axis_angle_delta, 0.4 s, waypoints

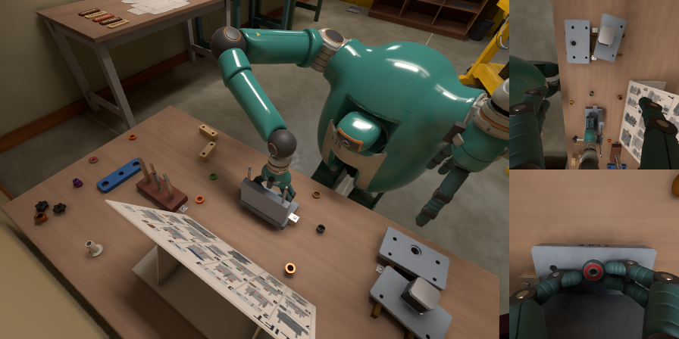R 384 -81 27, 0 0 -100, -31 95 0, 28, tips 0 -25 129, 12 21 131, -12 20 131. L 319 224 333, 1 0 -100, 98 22 0, 126, tips 0 75 145, 12 -74 147, -12 -74 147. Base. Camera 755 195 682, -47 -46 -75, -74 67 6

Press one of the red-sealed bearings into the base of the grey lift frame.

right position: 0.0 -0.4 1.1; gripper: 2.9; thumb: 0.0 0.1 0.0; index: 0.0 0.1 0.0; middle: 0.0 0.2 0.0
left position: 0.0 0.0 0.0
base: 0.0 0.0 0.0
